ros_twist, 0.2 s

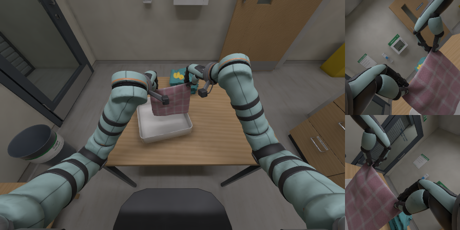R 523 -55 1071, 28 21 -94, 79 50 35, 0, tips 16 33 104, 18 47 107, 5 44 104. L 491 72 1069, 35 -6 -93, -93 7 -35, 0, tips 10 -35 103, 18 -44 106, 2 -47 104. Base. Head 0 48. Camera 116 6 1401, 60 0 -80, 0 -100 0

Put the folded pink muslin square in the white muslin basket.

right_twist: {linear: {x: 0.000, y: 0.000, z: 0.000}, angular: {x: 0.00, y: 0.00, z: 0.00}}
right_gripper: {position: 0.000}
right_thumb: {thumb_x: 0.000, thumb_y: 0.000, thumb_z: 0.000}
right_index: {index_x: 0.000, index_y: 0.000, index_z: 0.000}
right_middle: {middle_x: 0.000, middle_y: 0.000, middle_z: 0.000}
left_twist: {linear: {x: 0.000, y: 0.000, z: 0.000}, angular: {x: 0.00, y: 0.00, z: 0.00}}
left_gripper: {position: 0.000}
left_thumb: {thumb_x: 0.000, thumb_y: 0.000, thumb_z: 0.000}
left_index: {index_x: 0.000, index_y: 0.000, index_z: 0.000}
left_middle: {middle_x: 0.000, middle_y: 0.000, middle_z: 0.000}
cmd_vel: {linear: {x: 0.000, y: 0.106}, angular: {z: 0.00}}
head: {pan: 0.00, tilt: 0.00}
